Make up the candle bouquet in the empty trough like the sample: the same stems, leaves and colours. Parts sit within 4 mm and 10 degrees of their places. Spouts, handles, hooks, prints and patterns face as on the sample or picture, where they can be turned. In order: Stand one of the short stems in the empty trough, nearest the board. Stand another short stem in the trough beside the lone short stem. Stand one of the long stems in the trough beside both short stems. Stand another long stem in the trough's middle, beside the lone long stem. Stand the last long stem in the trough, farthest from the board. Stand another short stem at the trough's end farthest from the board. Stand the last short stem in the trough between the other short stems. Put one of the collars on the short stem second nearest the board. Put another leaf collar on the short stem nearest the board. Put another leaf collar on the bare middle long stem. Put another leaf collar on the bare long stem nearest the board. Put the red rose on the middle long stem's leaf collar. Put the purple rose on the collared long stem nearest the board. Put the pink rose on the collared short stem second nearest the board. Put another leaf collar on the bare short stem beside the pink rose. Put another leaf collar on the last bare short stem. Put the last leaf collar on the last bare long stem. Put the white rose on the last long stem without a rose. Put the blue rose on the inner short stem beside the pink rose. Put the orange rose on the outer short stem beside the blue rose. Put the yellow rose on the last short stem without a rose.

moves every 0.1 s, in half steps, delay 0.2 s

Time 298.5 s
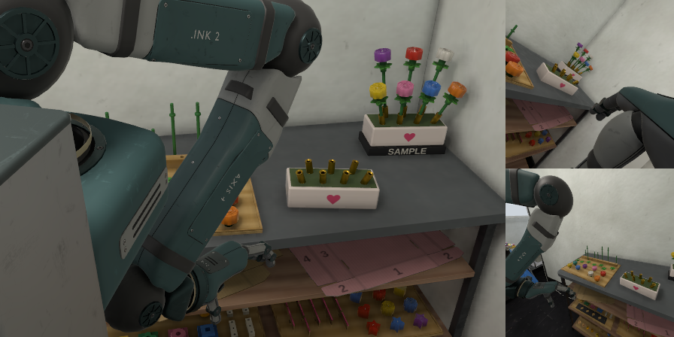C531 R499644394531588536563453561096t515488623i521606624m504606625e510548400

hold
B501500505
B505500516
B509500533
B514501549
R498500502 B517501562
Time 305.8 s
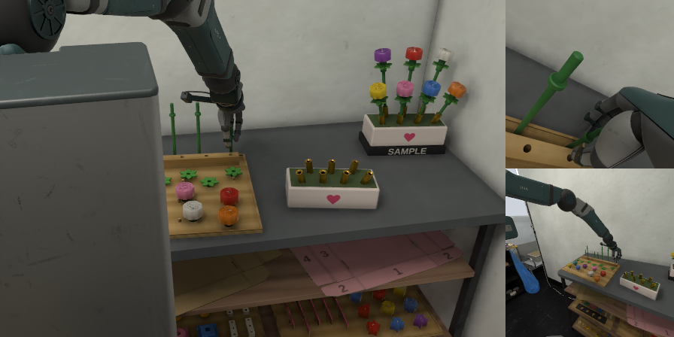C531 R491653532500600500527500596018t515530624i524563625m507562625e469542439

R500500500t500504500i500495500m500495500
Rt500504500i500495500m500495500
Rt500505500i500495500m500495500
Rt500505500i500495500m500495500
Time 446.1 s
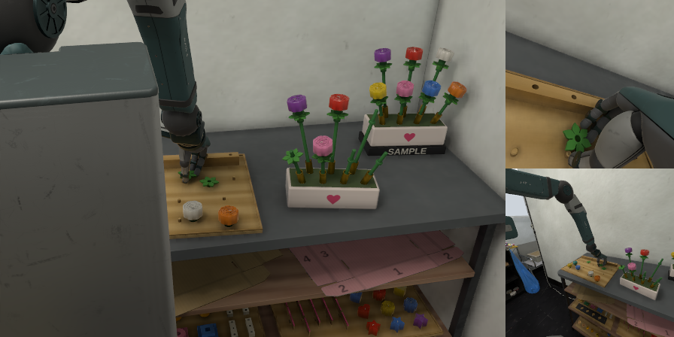C531 R469662509486599506538500592028t516521625i524570626m507558626e462531441

R505454493500502502500t500504500
R520430478502508502500m500498499
R537420459503512504500
R555422443501518504500
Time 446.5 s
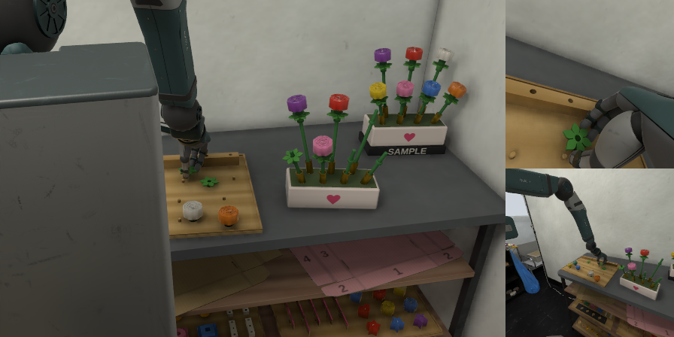C531 R469656508485599507539500592027t516523625i524570626m507560626e463522441

R568430437501520504500
R576438437501524504500
R582442438503526504500
R589448441503528506500
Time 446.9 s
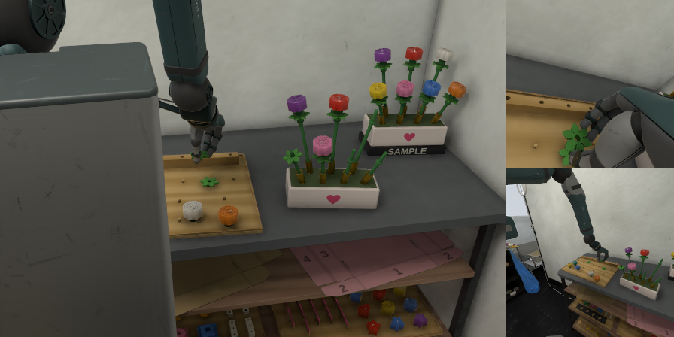C531 R481641497484598510551499586027t516523625i524570626m507560625e470505436

R593452444503530506500
R598456447503530504500
R601458451503530504500
R604460458503530504500
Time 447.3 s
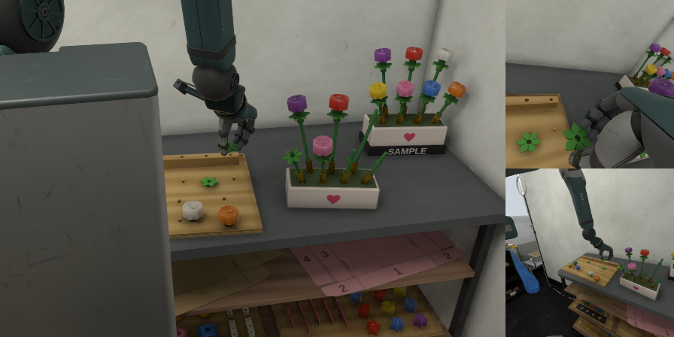C531 R498630485483597516567499574027t516523625i524570626m507560625e480495427

R607464464505530503500
R610468470505528503500
R613470475505528503500
R617474483505526503500
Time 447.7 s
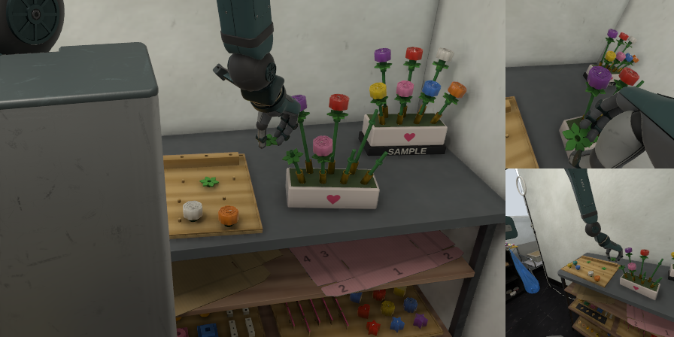C531 R519622477485596523581499558027t516523625i524570626m507560625e490490419

R616482491504524501500
R616494501504520501500
R612506510504518501500
R588526516502514502500
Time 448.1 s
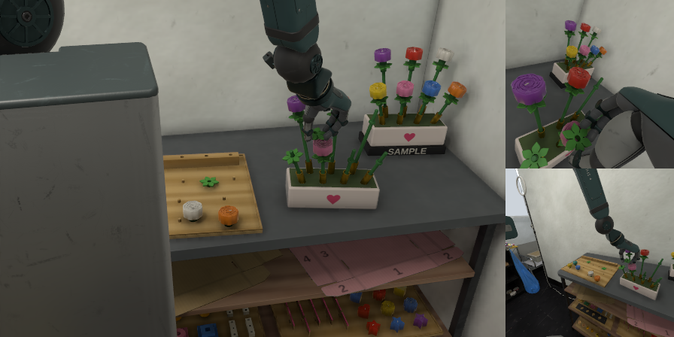C531 R543617475487595529591499542027t516523625i524570626m507560625e498492414

R560542517
R529542515502502500500
R510532508
R500516502
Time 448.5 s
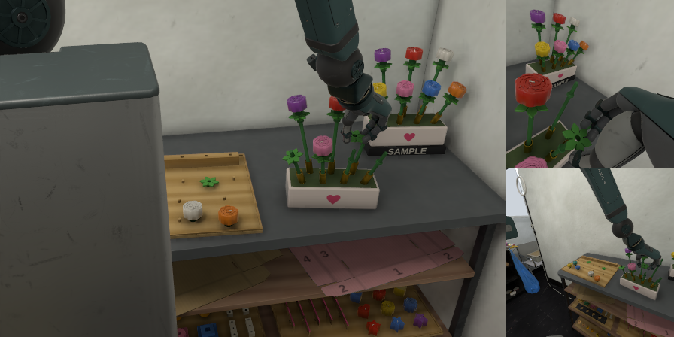C531 R559623478488594531594500535027t516523625i524570626m507560625e504503414

hold
hold
R498504498505508505500
R498506498508514509500
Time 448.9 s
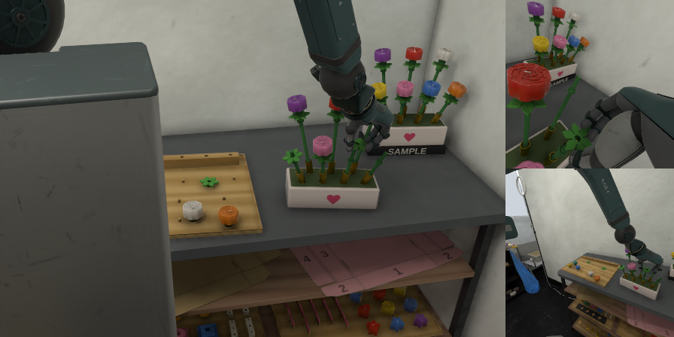C531 R559626479489594531594500535027t516523625i524570626m507560625e504505415

R498506498507512507500
R498506500
R498508500
R498510502
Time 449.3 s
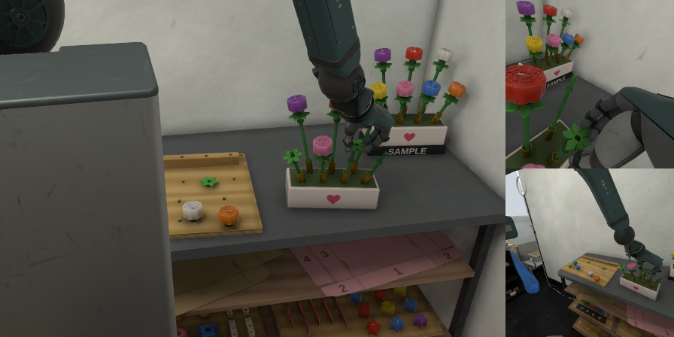C531 R559627479487592537596502528027t516523625i524570626m507560625e504506415

R498512502
R499514504500498500500
R499518504
R497522507
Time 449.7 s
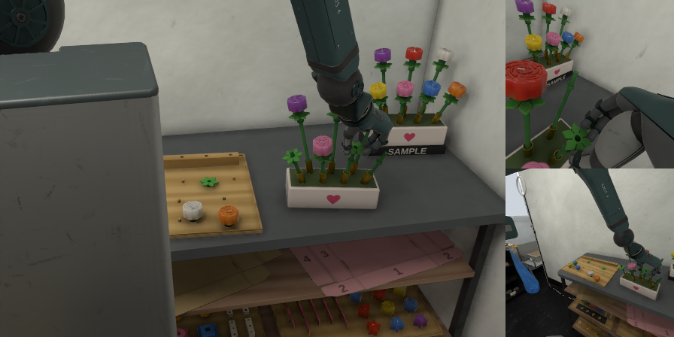C531 R559629479487592537596502528027t516523625i524570626m507560625e505508415

R497522507
R499516504
hold
R500502500
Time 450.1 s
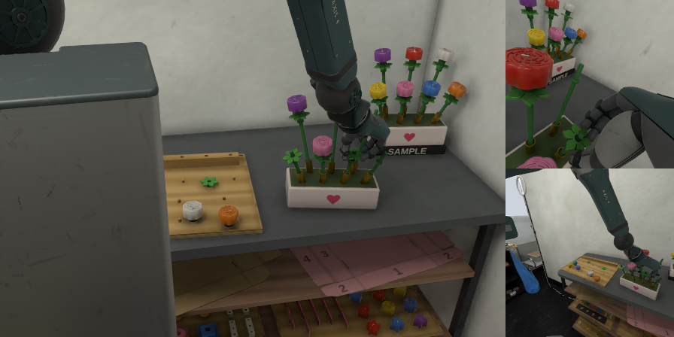C531 R558634481487592536596502529027t516523625i524570626m507560625e505512416

hold
hold
hold
Rt500502500m500499500
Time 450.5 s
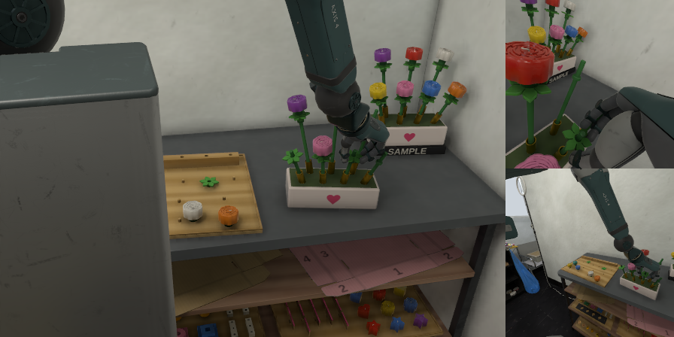C531 R558634481487592536596502529027t516523625i524570626m507560625e505512417

R498502500t500501500i500499500
Rt500499500i500501500m500501500
Rt500497500i500504500m500503500
R500500500t500495500i500506500m500506500
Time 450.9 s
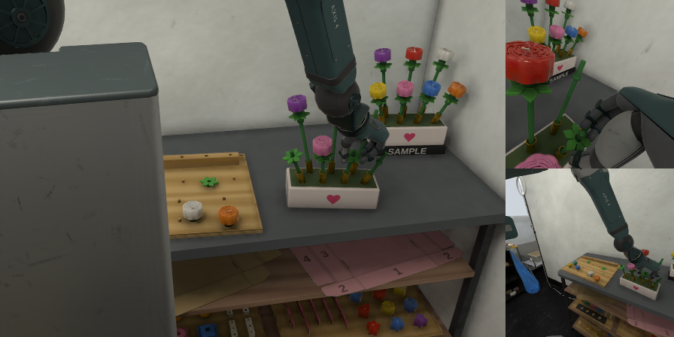C531 R558634481487592537596502529028t516522625i524570626m507560626e505512417

R500496500t500494500i500506500m500515500
R503480495t500499500i500501500m500512500
R502460489
R494442479500500498500m500501500
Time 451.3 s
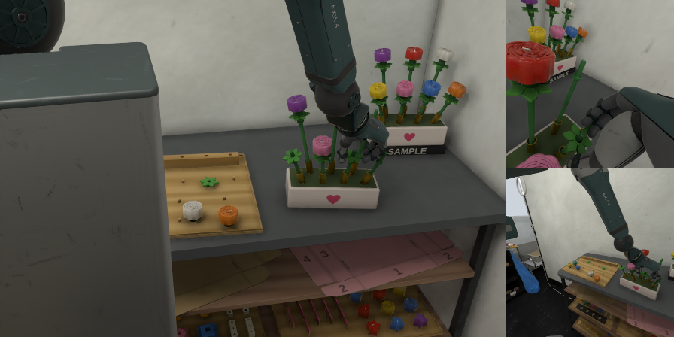C531 R558633480487592536596502529042t515517625i524576626m507573626e505511416

R480438469498498498500t500500499i499501500m500501500
R453452456495494497500
R425476449493490497500
R406498454493484497500
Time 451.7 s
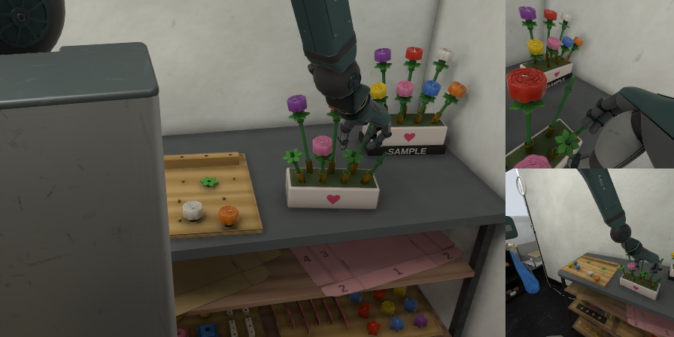C531 R554622474488593535595501531042t516519624i524576626m507575626e502498413

R396514466491480496500
R395526481491476496500
R393532493491474496500
R395538505491470496500
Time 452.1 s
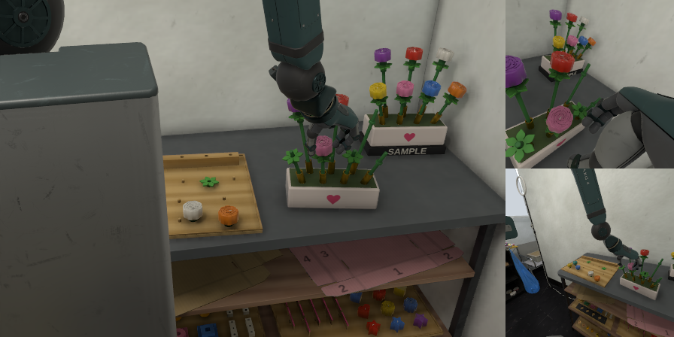C531 R534624466487595528590500543043t516518624i523576626m507575626e497492414

R397542517491468494500
R400546531493466493500
R402546542493464493500
R408548552493464493500
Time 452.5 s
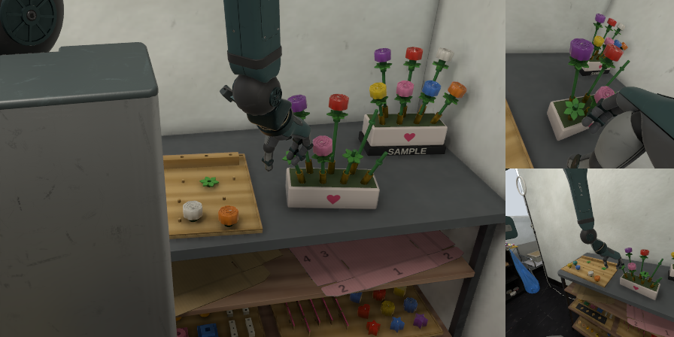C531 R513632469486597519578499562043t516518624i523576626m507575626e490496423

R413548559493466493500
R421548567495468493500
R426546575495468495500
R433548579495470495500
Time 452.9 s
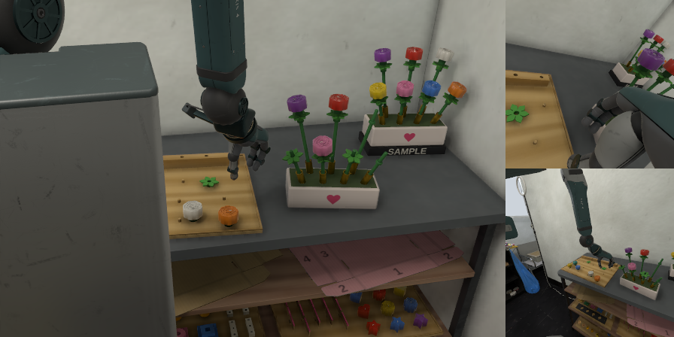C531 R496642480487599511561499580043t516518624i523576626m507575626e480505432

R440548582497474494500
R451544574499480496500
R463540562499484496500
R479532539500490498500
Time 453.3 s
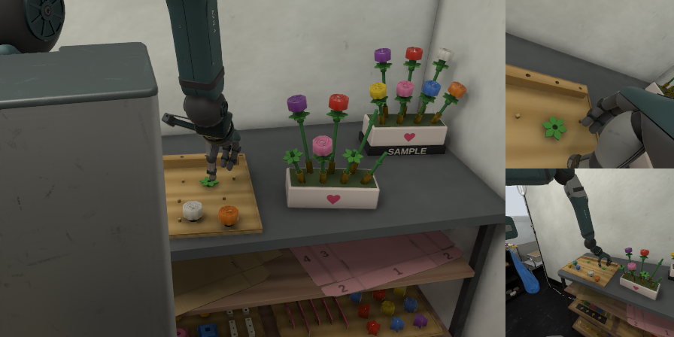C531 R484652496490599505545500589043t516518624i523576626m507575626e471517438

R491524518
R497512505
hold
hold
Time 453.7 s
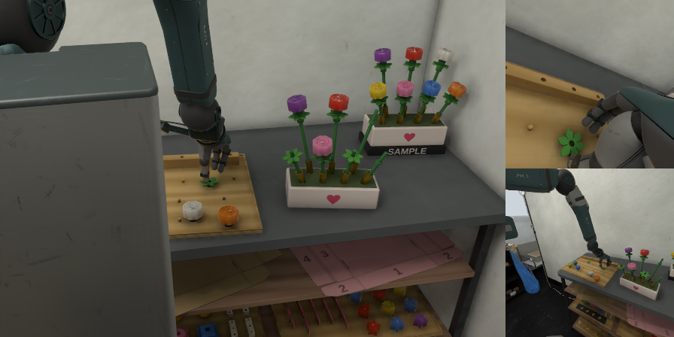C531 R482657501490599504541500591043t516518624i523576626m507575626e469524439

hold
R500520500
R500536502t500504500i500494499m500494499
R500530500
R502512500t500504501i500494500m500494500
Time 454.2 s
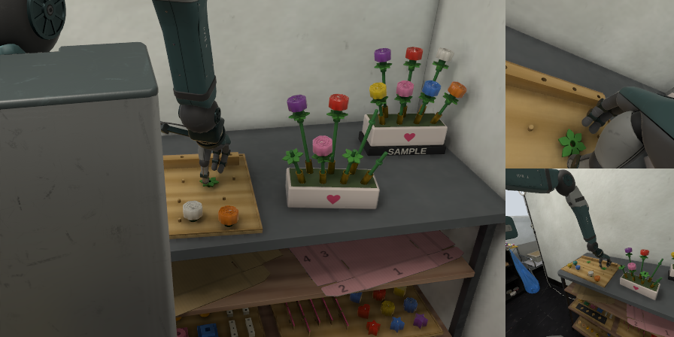C531 R481660501490599504541500591042t516518624i523576626m507575626e469527440

R502502500t500504500i500496500m500495500
Rt499504500i500496500m500495500
Rt499500500i501500500m500495500
Rm500495500
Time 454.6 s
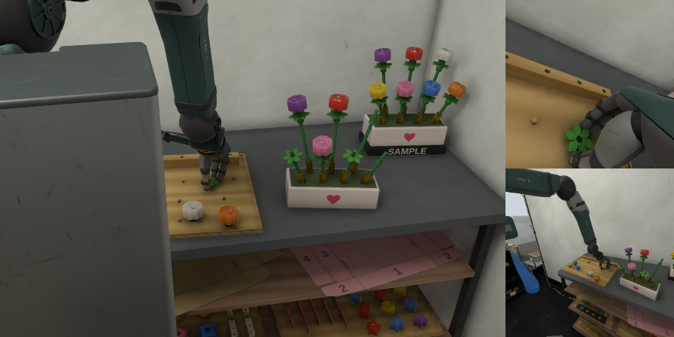C531 R482663501490599505541500591030t516523624i524569625m507567625e469529440

Rm500495500
Rm500495500
Ri499500500m500494500
Rm500494500
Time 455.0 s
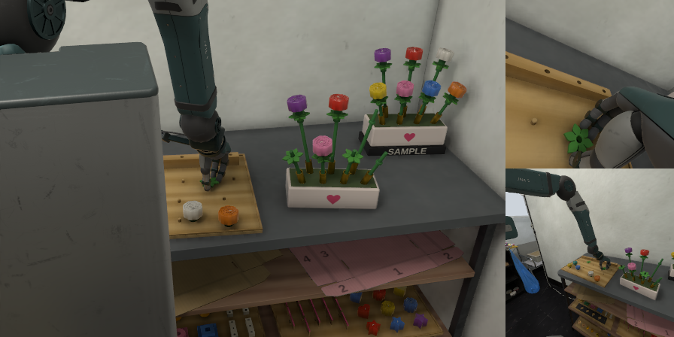C531 R482663501490599505541500591029t515522625i524569625m507562626e469529440

Rt500504499i499499500m499499499
Rt501506499i500498500
R500496500
R500478500t500504500m500498499
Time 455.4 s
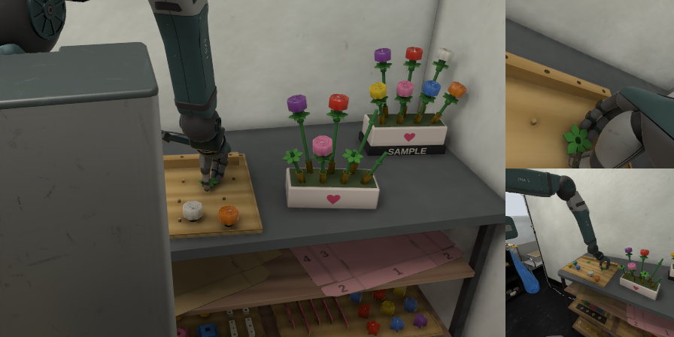C531 R482663501490599504541500591027t515522624i523569626m506560626e469529440

R503454495500502502500
R512428479499508504500
R526414463497514507500
R541416446498522509500
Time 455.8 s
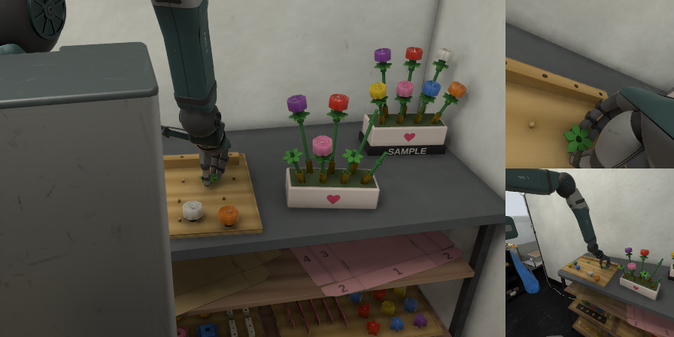C531 R482656501490599505542500591027t515523625i524569626m506560625e470520439

R555426435498526511500
R567436431498530511500
R577446431498534511500
R583454434498536513500
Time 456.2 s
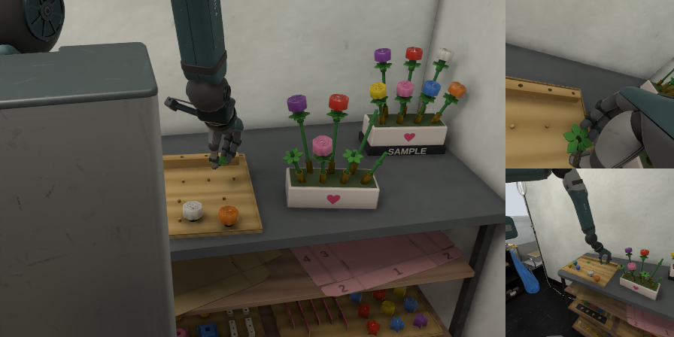C531 R491640489485599506556504583027t515523625i524569626m506560625e476502432

R586460437496538513500
R589466443498538513500
R593470450498538513500
R596474456500538512500
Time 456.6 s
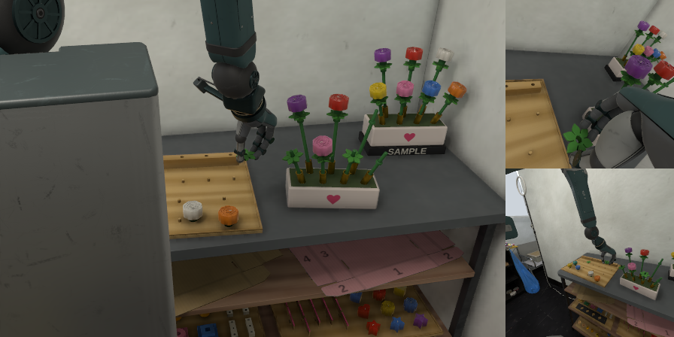C531 R507630476478597510575511565027t515523625i524569626m506560625e486493424

R601476463500538510500
R606480470500536510500
R614480477500536512500
R616484487500536512500
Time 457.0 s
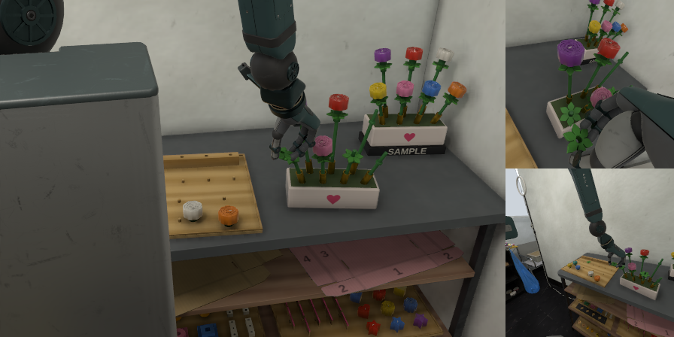C531 R526625468473595517589517543027t515523625i524569626m506560625e495490416

R617486495502534510500
R617490507501530508500
R615494517501526508500
R611500528501522508500
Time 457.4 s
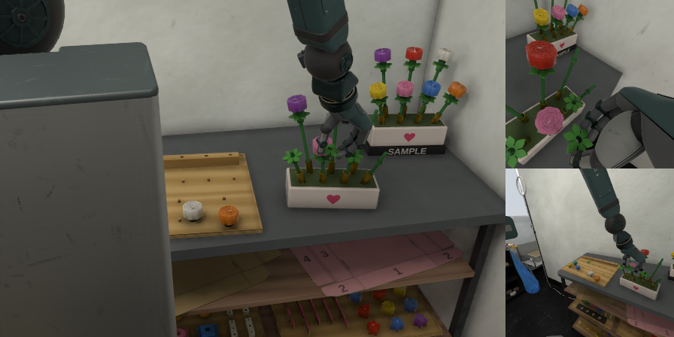C531 R549622467471592525595525520027t515523625i524569626m506560625e503495411

R605508538501520506500
R585520543503514504500
R564528541503508504500
R532528529
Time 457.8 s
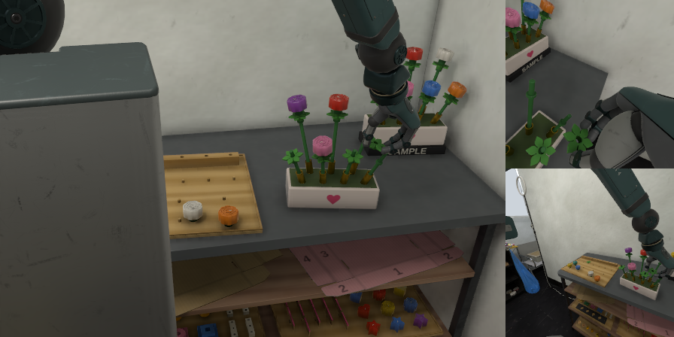C531 R571622473469590530595531505027t515523625i524569626m506560625e510511411

R509524515
R497514505
hold
hold
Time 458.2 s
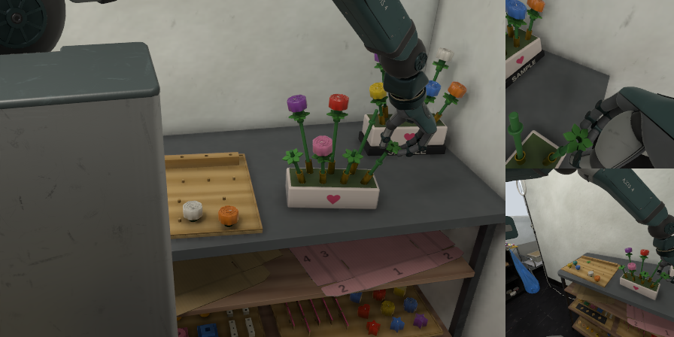C531 R577628479469590531595532503027t515523625i524569626m506560625e511521412

hold
R498500502502502500500
R496500503
R496502503502502500500
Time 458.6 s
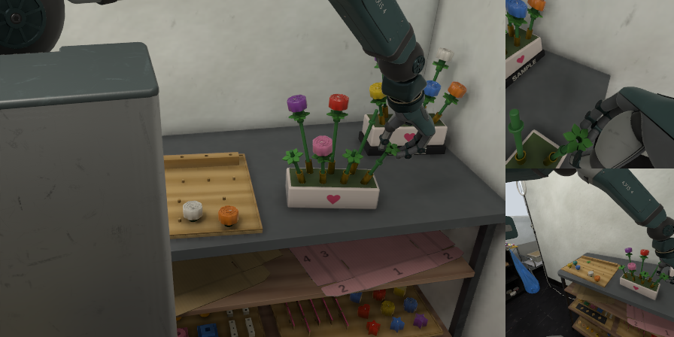C531 R577628479469590532595531503027t515523625i524569626m506560625e511521412

R498504502
R496508503
R496510503
R494512503
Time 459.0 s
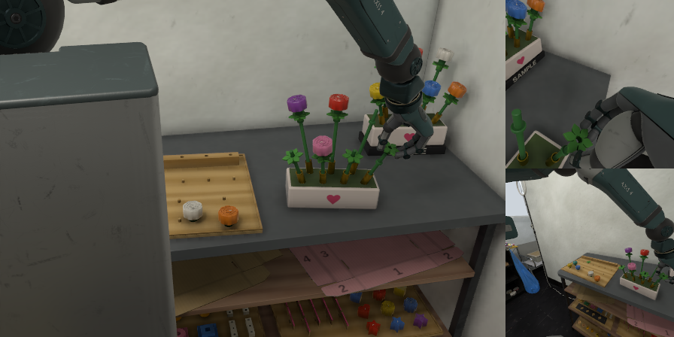C531 R576629479470589533595531503027t515523625i524569626m506560625e511521412

R494512503500496500500
R495516505495488497500
R494520509493478493500
R494518509490472492500
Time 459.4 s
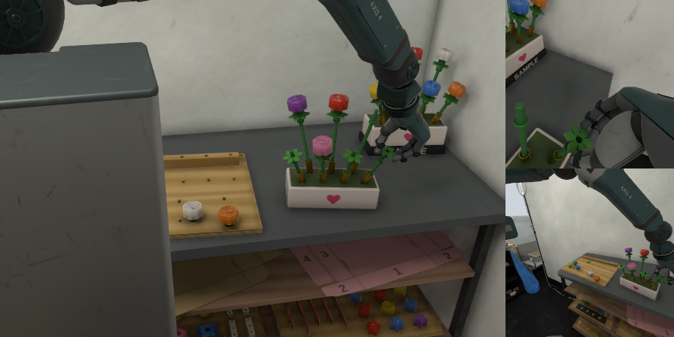C531 R575632480469590531595531506027t515523625i524569626m506560625e510523413

R496514509490472492500
R497506507495482495500
R498504502498492498500
hold
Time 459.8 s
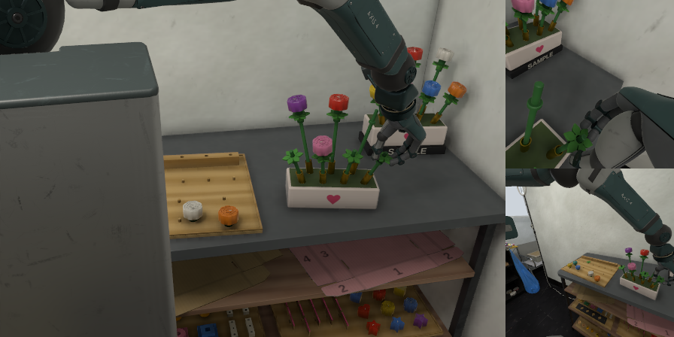C531 R574635481469593520594527521027t515523625i524569626m506560625e510528414

hold
hold
R498500500t499503499m500499499
Rt500501500i500499500m500499500
Rt500499500i500501500m500501500
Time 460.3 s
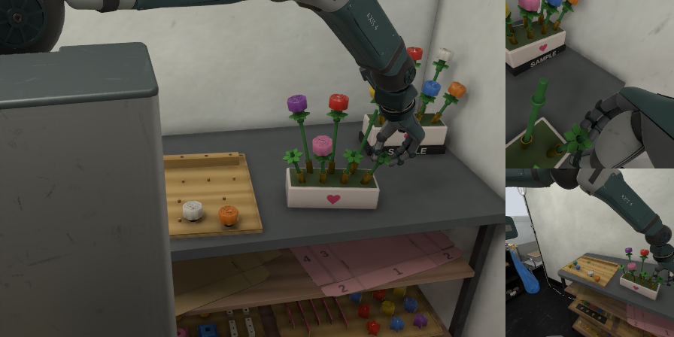C531 R574635481469593519594527521027t515523625i524569626m506560625e510528414

Rt500497500i500504500m500503500
Rt500495500i500506500m500505500
R502498498t500494500i500506500m500514500
R507480495t500498500i500502500m500511500
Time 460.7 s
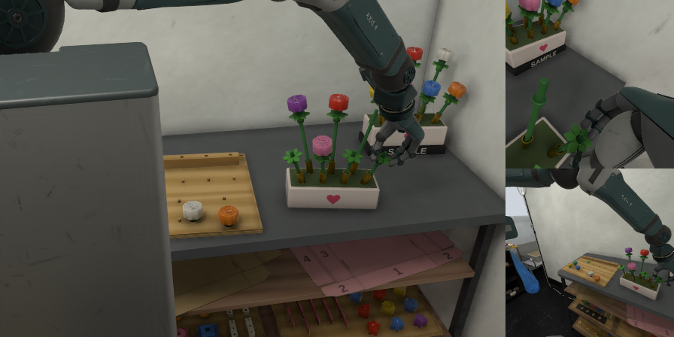C531 R574635481469593519594527521033t515520625i524573626m506563626e510528414

R510458490500502500500t500501500
R507434482500500498500
R493422475500498498500t501500500i500501500m500502500
R460428471499492496500t500499500
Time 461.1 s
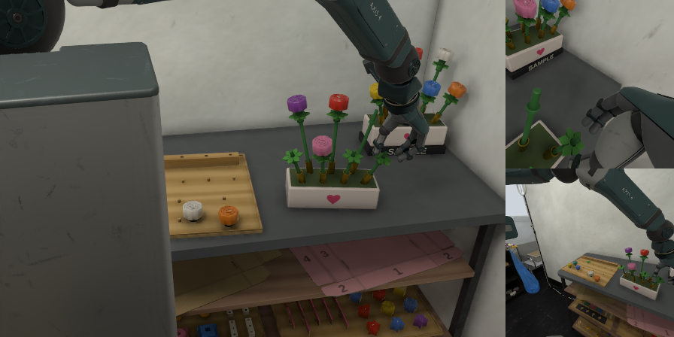C531 R576628479470593519594526521041t515518625i524575626m506574626e510520413

R426446471497488496500
R400468478497482496500
R390484486497478494500
R384496491497476494500
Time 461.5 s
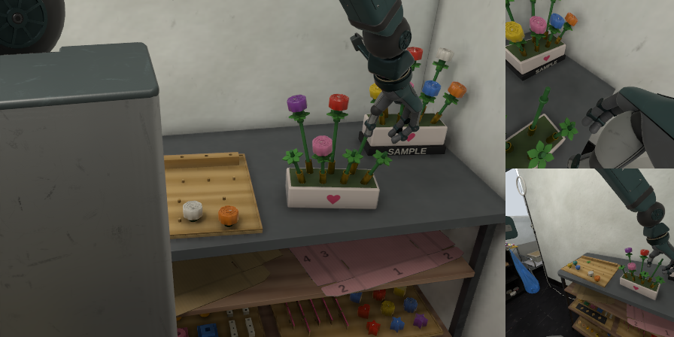C531 R563616474471594516593523528043t515518625i524576626m506576626e505499411

R384502497499474494500
R383508503499470492500
R383512507497468492500
R384516511497468492500
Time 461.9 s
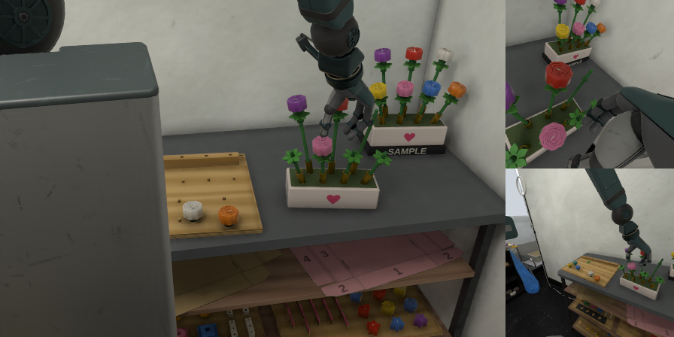C531 R540616472474596510587519545043t515518625i524576626m506576626e496488413

R384518513499468492500
R385518515499466492500
R384520519499464492500
R384522521501462492500
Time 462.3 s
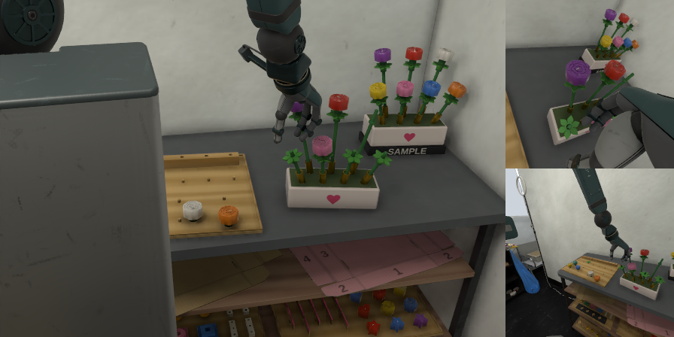C531 R517619474478598503575514564043t515518625i524576626m506576626e487486418

R386526523500462490500
R389526527501462492500
R389526528501462492500
R390526530502462491500
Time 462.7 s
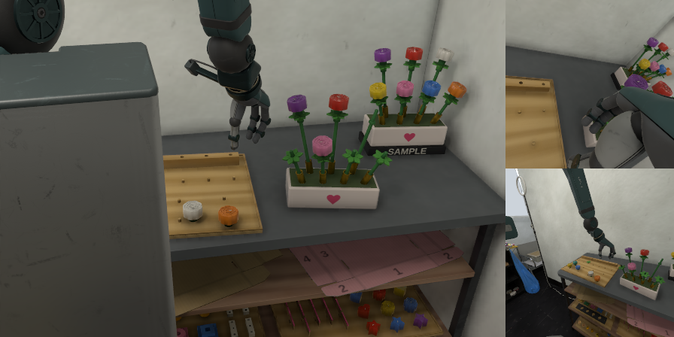C531 R494624479485599498556510582043t515518625i524576626m506576626e476488425

R392530530502462491500
R392532534502464491500
R391534536502464491500
R393536538502464491500
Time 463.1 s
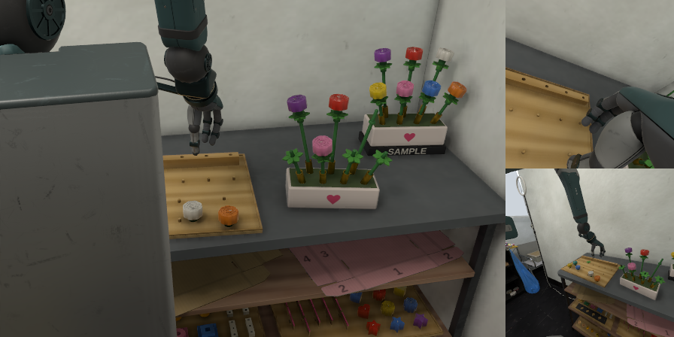C531 R473631485493600496532506595043t515518625i524576626m506576626e464493432

R393538540505466493500
R396540542505468493500
R400544541505468493500
R404550542503472493500
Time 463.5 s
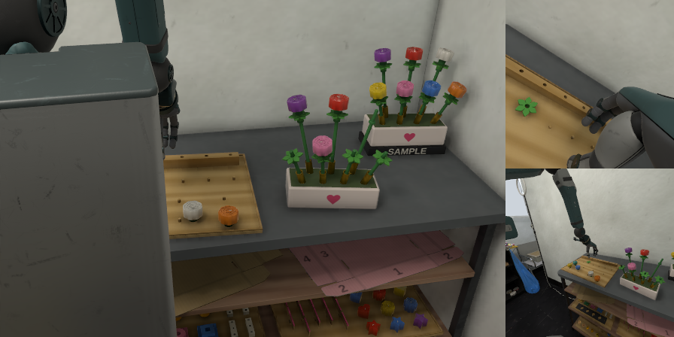C531 R452638493500600497508503600043t515518625i524576626m506576626e452501438

R410556543503474495500
R428560538503480495500
R448562528504486497500
R472548513504492499500
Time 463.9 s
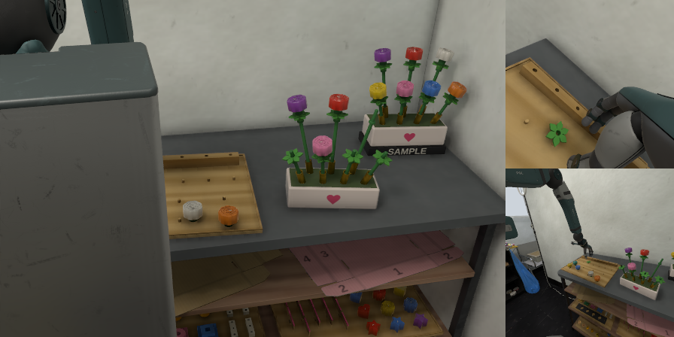C531 R435650502504600499489501599043t515518625i524576626m506576626e441515442

R489532504502496500500
R498514500
hold
hold
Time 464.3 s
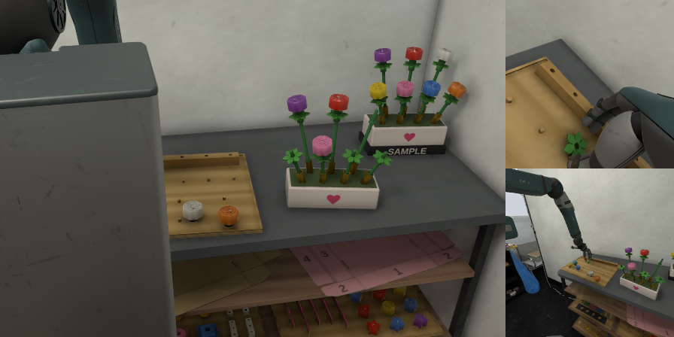C531 R431657504505600501485500599043t515518625i524576626m506576626e439523442

hold
R500518502
R500536502t500506500i500494500m500494500
R500532500
R500514500t500506500i500493500m500494500
